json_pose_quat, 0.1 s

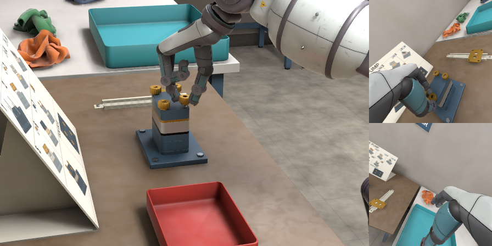R 545 -429 445, 0 0 -100, 100 0 0, 119, tips 21 -14 152, 30 130 154, 6 130 155. L 683 201 140, 0 0 -100, -89 46 0, 8, tips 21 -37 153, 24 -76 155, 8 -56 78. Camera 837 1342 585, -12 -91 -40, -99 13 1
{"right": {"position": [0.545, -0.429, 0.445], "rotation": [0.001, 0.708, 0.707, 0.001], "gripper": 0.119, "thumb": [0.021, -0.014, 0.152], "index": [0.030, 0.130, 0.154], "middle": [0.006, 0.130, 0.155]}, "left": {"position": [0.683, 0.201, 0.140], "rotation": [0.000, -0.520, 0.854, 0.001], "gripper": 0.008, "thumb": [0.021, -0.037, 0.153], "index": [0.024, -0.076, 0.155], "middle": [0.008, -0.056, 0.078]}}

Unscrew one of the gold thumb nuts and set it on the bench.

{"left": {"position": [0.683, 0.201, 0.141], "rotation": [0.001, -0.521, 0.854, 0.001], "gripper": 0.000, "thumb": [0.023, -0.053, 0.149], "index": [0.026, -0.062, 0.149]}}
